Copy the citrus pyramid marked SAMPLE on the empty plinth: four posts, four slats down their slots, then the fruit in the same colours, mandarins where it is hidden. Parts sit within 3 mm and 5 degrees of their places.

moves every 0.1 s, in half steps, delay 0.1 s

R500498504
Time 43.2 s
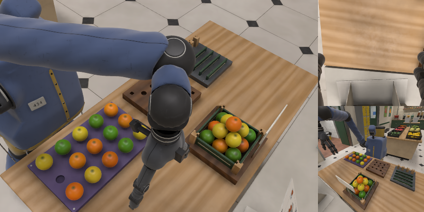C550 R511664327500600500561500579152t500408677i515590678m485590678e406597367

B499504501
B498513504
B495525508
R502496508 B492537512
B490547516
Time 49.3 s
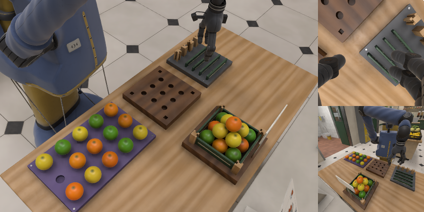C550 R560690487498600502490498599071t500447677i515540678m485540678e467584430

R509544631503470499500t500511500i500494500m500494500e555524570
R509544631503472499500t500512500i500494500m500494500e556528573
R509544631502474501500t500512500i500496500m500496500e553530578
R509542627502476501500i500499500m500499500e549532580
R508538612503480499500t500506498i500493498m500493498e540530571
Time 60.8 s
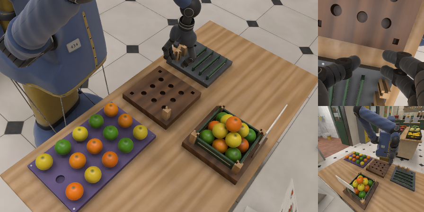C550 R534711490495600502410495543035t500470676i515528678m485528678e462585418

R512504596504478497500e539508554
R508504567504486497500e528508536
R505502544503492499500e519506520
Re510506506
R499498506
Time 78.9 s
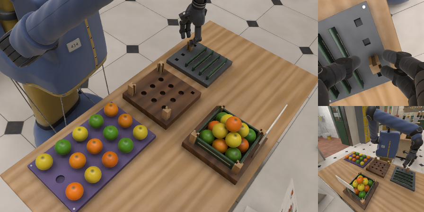C550 R551712525494600503457494590035t500471677i515528678m485528678e481593443

R515500518502498497500
hold
hold
R497498501
hold
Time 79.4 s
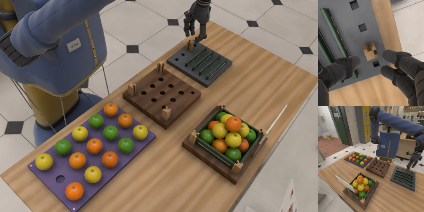C550 R555713530495600504454495589035t500471677i515528678m485528678e484595448

hold
hold
R498498499
hold
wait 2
R497506501
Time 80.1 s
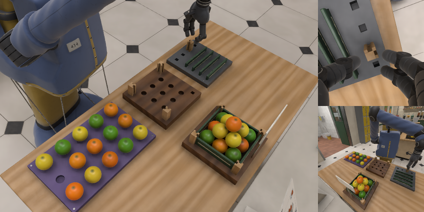C550 R555713530495600504454495589035t500471677i515528678m485528678e484595447

R497518501497500501500
R497534501
R499544502
R500538500
R499526502
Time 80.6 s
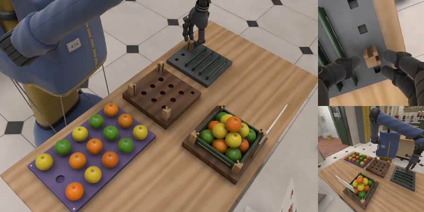C550 R555721530495600503454495589035t500471677i515528678m485528678e487598448

hold
R497502501
hold
hold
Rt500505500i500496500m500496500
Rt500512500i500489500m500488500
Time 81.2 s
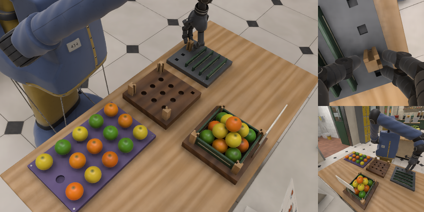C550 R555723530495600503454495589035t500471677i515528678m485528678e488600447

Rt500512500i500489500
Rt500502500i500499500m500499500
Rt500504498i500497499m500498499
Rt500508496i500493497m500496498
Rt500512495i500491497m500492497
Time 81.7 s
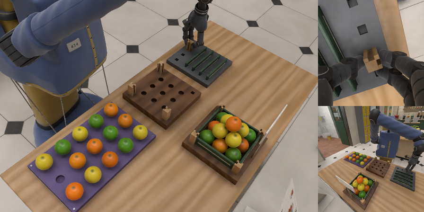C550 R555723530495600503454495589019t500479677i515521678m485520678e488600447

R499492502t500510496i500491497
R499482502i500490497m500496499
R499472502i500489497e487484507
R499464497t500508498
R497454480m500499500
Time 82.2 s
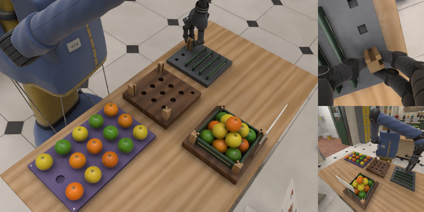C550 R555720530495600503454495589011t500483675i515521678m485512675e486597448

R497448457i500487496
R497456420
R497472388e461480430
R498486368t500509497i500486496m500498500e457484421
R499494364
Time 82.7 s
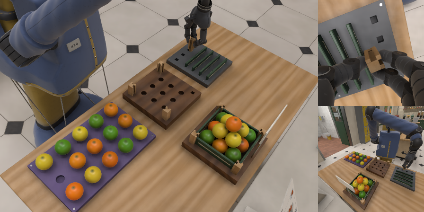C550 R554710510495600503454495589010t500484676i515521678m485512675e475591433

R498498366
R498498366
R498500366e461494439
R497500370
R499506387
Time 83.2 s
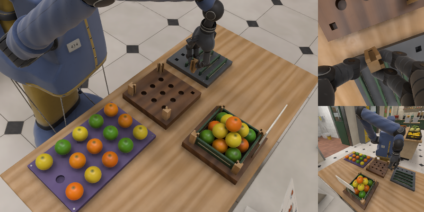C550 R554710473495600504454494589009t500484676i515521679m485510675e464589412

R499512408
R500518443
R500518475
R498514495
Rt500508497i500486495
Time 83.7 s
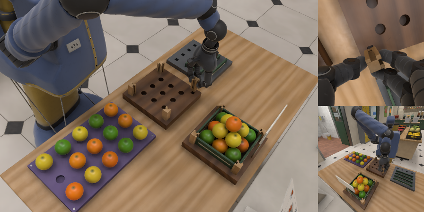C550 R554713456495600504454494589009t500484676i515521679m485510675e461592405

hold
R500496504498500499500
Re502498508
R499500502504504505500
R500502500508510507500
